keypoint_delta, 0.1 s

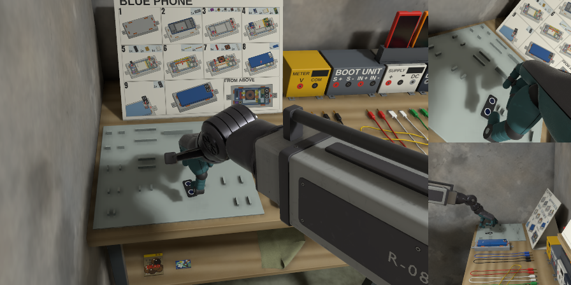R -18 549 531, -6 100 -3, -32 0 95, 26, tips 16 17 107, 16 79 105, 6 36 87, -9 31 78, -18 32 70. Base. Camera 588, 4 65 76, 100 -6 0

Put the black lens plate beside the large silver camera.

R499510499501500497498500505t500500500i500500500m500500501r500500500l500500501 B500500500
